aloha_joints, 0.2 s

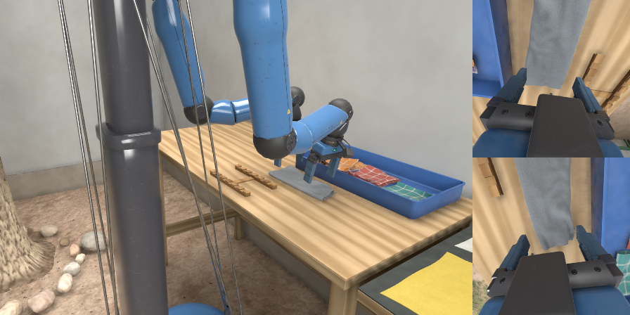R joints -15 7 93 12 -97 -73, 464 -66 64, -1 22 -98, 100 -1 -1, 94. L joints -19 8 94 0 -102 -71, 462 82 71, 0 1 -100, -100 1 0, 92. Torso joints 755. Base. Camera -339 -785 478, 52 79 -32, 84 -55 1
[-0.339, 0.138, 1.640, -0.006, -1.779, -1.241, 0.98, -0.258, 0.116, 1.630, 0.213, -1.693, -1.274, 1.00, 0.755, 0.000, 0.000, 0.000]

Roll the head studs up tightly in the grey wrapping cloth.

[-0.341, 0.136, 1.629, -0.006, -1.766, -1.239, 0.98, -0.337, 0.141, 1.605, 0.130, -1.704, -1.207, 1.00, 0.755, 0.000, 0.000, 0.000]
